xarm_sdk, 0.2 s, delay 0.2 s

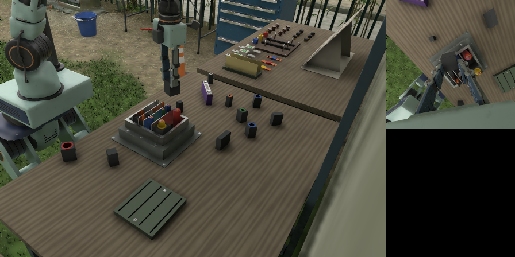R 433 207 202, 0 1 -100, 92 -39 0, 38. Base. Camera 936 -522 660, -39 70 -60, 86 52 5
arm.set_servo_cartesian([433.0, 207.0, 202.1, -179.9, -0.7, 67.0])
arm.set_gripper_position(236)
base.move(0.0, 0.0, 0.0)

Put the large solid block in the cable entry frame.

arm.set_servo_cartesian([473.2, 140.1, 198.0, -180.7, -0.5, 83.7])
arm.set_gripper_position(180)
base.move(0.1, 0.0, 0.0)
